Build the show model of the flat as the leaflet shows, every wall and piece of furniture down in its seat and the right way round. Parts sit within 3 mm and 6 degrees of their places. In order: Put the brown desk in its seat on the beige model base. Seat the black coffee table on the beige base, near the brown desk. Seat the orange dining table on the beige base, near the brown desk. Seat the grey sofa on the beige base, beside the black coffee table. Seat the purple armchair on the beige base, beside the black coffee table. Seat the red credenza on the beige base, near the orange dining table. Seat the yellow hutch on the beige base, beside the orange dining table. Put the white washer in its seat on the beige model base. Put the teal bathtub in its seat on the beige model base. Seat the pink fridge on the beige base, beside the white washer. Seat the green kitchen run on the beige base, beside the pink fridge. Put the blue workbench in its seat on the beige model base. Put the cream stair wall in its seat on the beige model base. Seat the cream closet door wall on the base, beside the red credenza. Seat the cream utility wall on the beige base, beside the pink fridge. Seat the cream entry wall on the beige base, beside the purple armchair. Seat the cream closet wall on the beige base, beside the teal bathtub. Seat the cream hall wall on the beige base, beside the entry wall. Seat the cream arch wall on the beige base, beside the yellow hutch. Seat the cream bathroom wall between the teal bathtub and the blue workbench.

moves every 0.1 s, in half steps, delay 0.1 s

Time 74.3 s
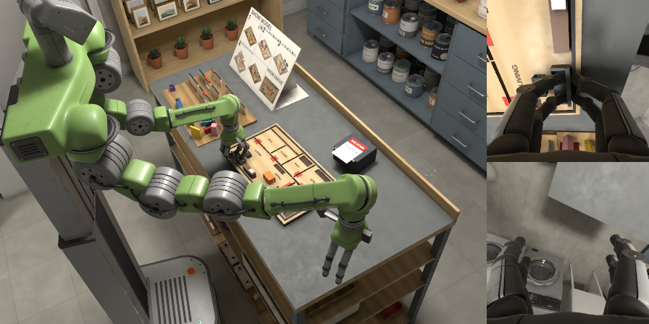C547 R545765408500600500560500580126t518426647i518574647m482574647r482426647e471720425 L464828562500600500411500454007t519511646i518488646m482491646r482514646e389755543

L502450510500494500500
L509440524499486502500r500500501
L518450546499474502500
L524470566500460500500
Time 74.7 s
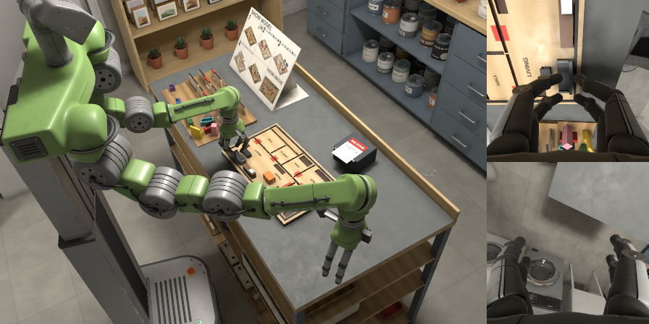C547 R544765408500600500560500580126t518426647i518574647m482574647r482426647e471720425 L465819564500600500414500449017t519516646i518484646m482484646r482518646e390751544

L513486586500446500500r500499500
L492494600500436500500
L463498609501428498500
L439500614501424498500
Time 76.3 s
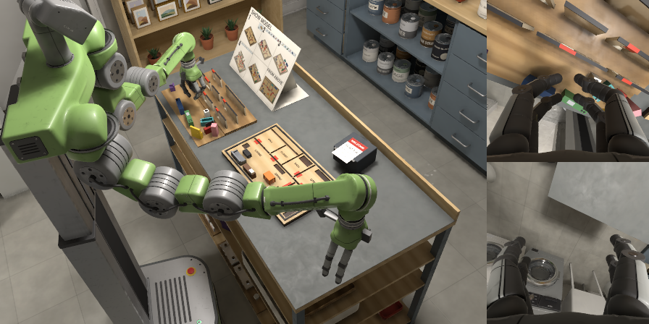C547 R544765408500600500560500580126t518426647i518574647m482574647r482426647e471720425 L417815649500600499584499445017t519517646i518484646m482483646r482517647e390742578

L416500599502430501500
L421500593502434501500
L430502580503442503500
L442506566503452503500
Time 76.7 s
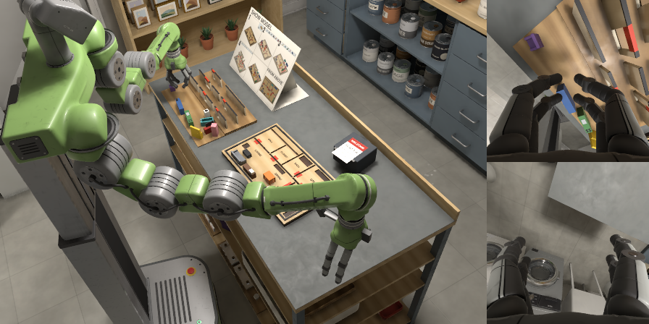C547 R544765408500600500561500580126t518426647i518574647m482574647r482426647e471720425 L400815670501600499600499495017t519517646i518484646m482483646r482517647e385737596

L459510547503466500500
L474510533503476500500
L485508517503486500500
L493504508
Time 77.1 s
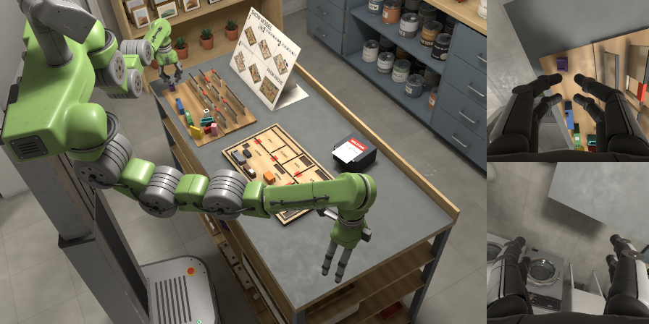C547 R544765408500600500560500580126t518426647i518574647m482574647r482426647e471720425 L390818681500600499597500523017t519517646i518484646m482483646r482517647e382733608

L497502500502500501500
hold
hold
hold
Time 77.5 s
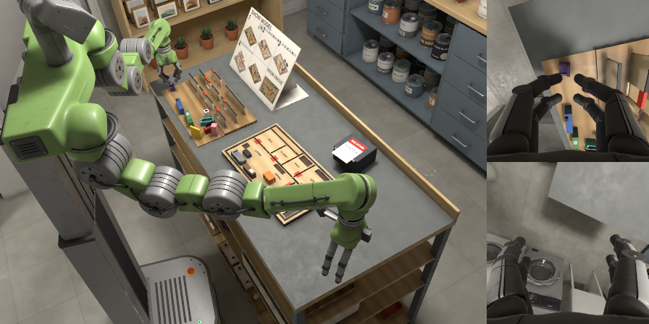C547 R544765408500600500561500580126t518426647i518574647m482574647r482426647e471720425 L389819682500600500597500525017t519517646i518484646m482483646r482517647e382733609

hold
L500498497
L500500497
L500508497
L498516499
L498530499
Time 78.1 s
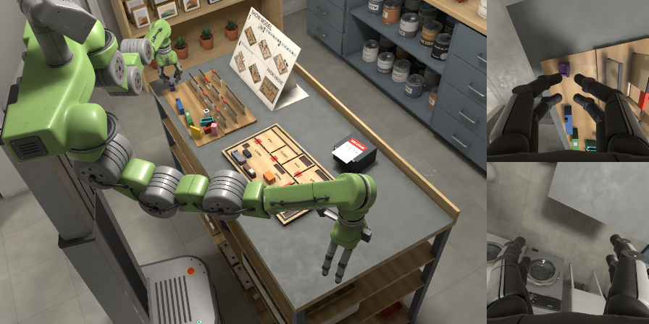C547 R544765408500600500561500580126t518426647i518574647m482574647r482426647e471720425 L389820682500600500597500525017t519517646i518484646m482483646r482517647e382734609

L496542499
L497538500
L498528499
L498514499
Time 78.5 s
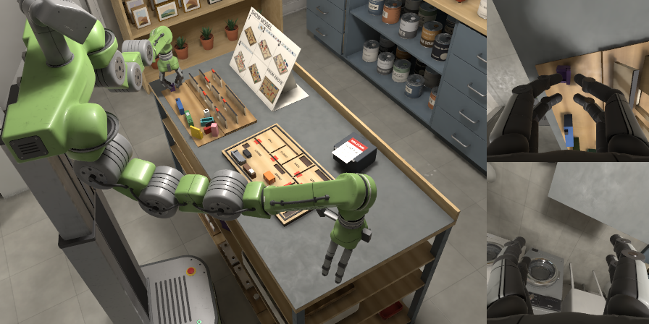C547 R544765408500600500560500580126t518426647i518574647m482574647r482426647e471720425 L389828682500600499597500525017t519517646i518484646m482483646r482517647e382736611

L498506499
hold
hold
hold
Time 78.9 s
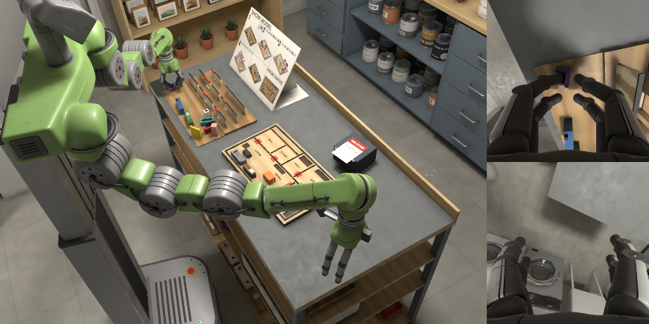C547 R544765408500600500561500580126t518426647i518574647m482574647r482426647e471720425 L389830683500600500597500525017t519517646i518484646m482483646r482517647e382737612

L498498496500498500500
hold
hold
L498498499
hold
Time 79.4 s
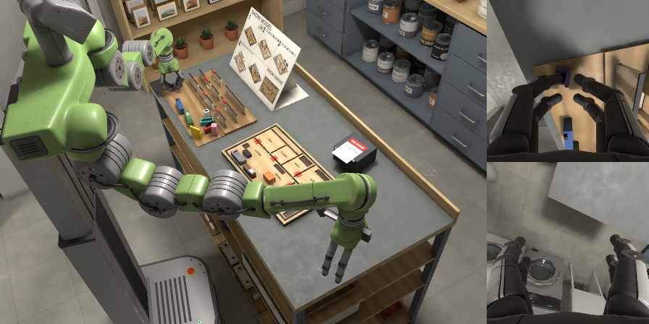C547 R544765408500600500561500580126t518426647i518574647m482574647r482426647e471720425 L389830682500600500597500526017t519517646i518484646m482483646r482517647e382737611

Lt500491500i500507500m500502500r500497500
hold
Li500507500
Li500505500
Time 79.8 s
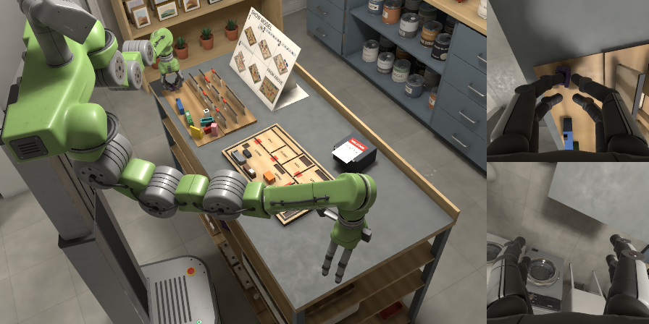C547 R544765408500600500561500580126t518426647i518574647m482574647r482426647e471720425 L389830683500600500597500526006t519510647i518488647m482485646r482515647e382737612

Lt500497499i500508499
Lt500496499i500509499
Lt499495499i500510498
Lt499493497i500511496
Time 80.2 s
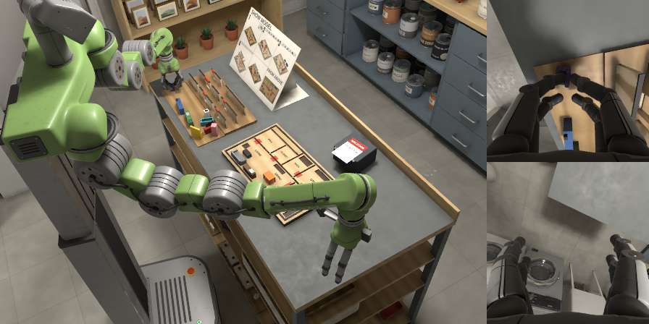C547 R544765408500600500560500580126t518426647i518574647m482574647r482426647e471720425 L389830683500600500597500526004t519510647i518490648m482485646r482514647e382737612

Lt499492496i500511495
Lt500491495i500509495
hold
hold
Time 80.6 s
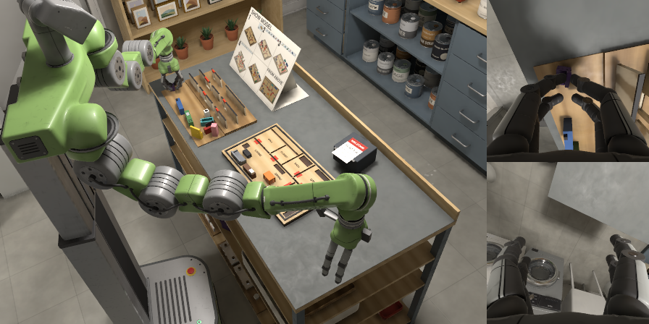C547 R544765408500600500561500580126t518426647i518574647m482574647r482426647e471720425 L389830682500600500597500526003t518509647i518491648m482485646r482514647e382737612

hold
hold
hold
L500498494
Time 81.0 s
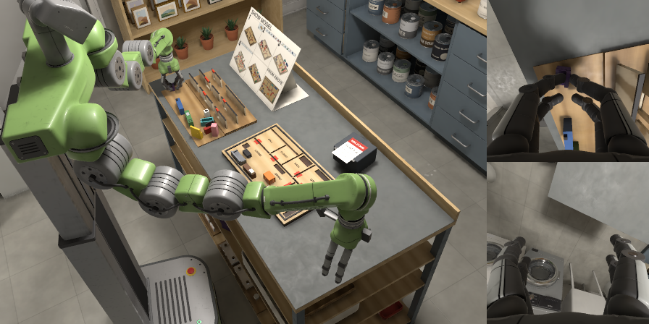C547 R544765408500600500561500580126t518426647i518574647m482574647r482426647e471720425 L389830682500600500597500526003t518508646i518490647m482485646r482514647e382737612

hold
hold
hold
L500484497e499508492
